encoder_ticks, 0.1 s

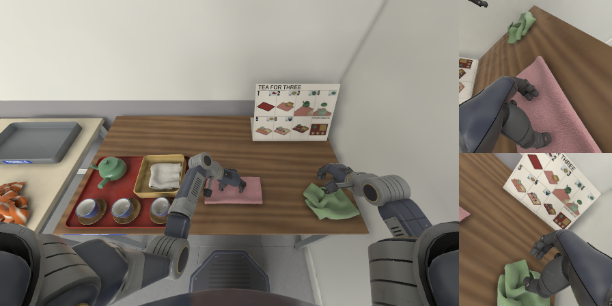R joints -69 -52 73 114 43 -55 10, 385 -356 172, 0 0 -100, 100 0 0, 40, tips 14 19 124, 24 74 125, 6 74 126, -10 41 66, -22 39 59. L joints -32 19 23 65 30 -77 -85, 429 -10 21, 0 0 -100, -1 100 0, 70, tips 15 -4 124, 24 -89 125, 6 -89 125, -10 -41 66, -22 -39 59. Torso joints 714. Base. Head 0 54. Camera 105 -2 765, 58 0 -81, 0 -100 0
1264,1452,2873,3349,2533,1419,2167,40,14,19,124,24,74,125,6,74,126,-10,41,66,-22,39,59,1687,2269,2307,2788,2386,1168,1078,70,15,-4,124,24,-89,125,6,-89,125,-10,-41,66,-22,-39,59,714,0,0,2048,2047,2668

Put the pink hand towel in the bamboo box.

1263,1452,2874,3349,2533,1419,2167,40,15,19,124,24,74,125,6,74,125,-10,41,66,-21,39,59,1688,2269,2307,2778,2387,1176,1073,70,15,-5,124,24,-89,125,6,-89,125,-10,-41,65,-22,-39,59,714,0,0,2048,2047,2668
